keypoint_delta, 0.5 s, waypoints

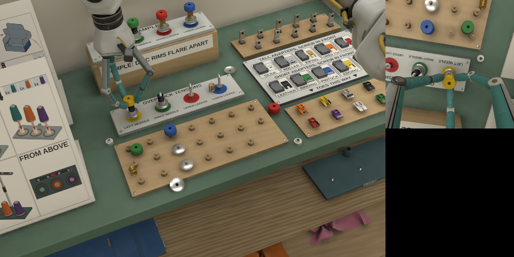R -209 676 795, 0 100 0, -100 0 0, 22, tips 0 -18 198, 15 8 199, -14 10 199. Base. Camera 732, -6 70 71, 100 9 0

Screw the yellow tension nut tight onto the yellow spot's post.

R500499500494501531506501471t500498500i503501500m499501500 B500500500
